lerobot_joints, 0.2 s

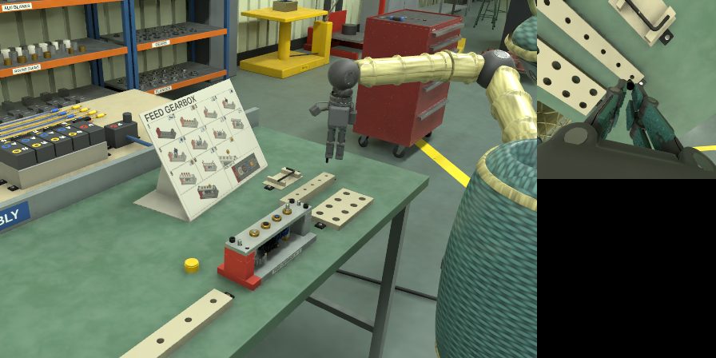R joints 124 57 68 116 -71 -88 30, 640 -261 931, 0 0 -100, 43 -90 0, 12. Torso joints 454. Base. Camera -40 1022 1527, 52 -73 -44, -80 -60 4
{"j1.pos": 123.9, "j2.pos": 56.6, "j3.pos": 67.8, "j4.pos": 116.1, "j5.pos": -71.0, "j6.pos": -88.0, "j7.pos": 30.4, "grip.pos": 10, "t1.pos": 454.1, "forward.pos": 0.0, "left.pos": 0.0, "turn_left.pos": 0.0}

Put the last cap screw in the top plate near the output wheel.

{"j1.pos": 125.4, "j2.pos": 53.4, "j3.pos": 70.2, "j4.pos": 115.3, "j5.pos": -67.9, "j6.pos": -90.0, "j7.pos": 30.0, "grip.pos": 0, "t1.pos": 454.0, "forward.pos": 0.0, "left.pos": 0.0, "turn_left.pos": 0.0}
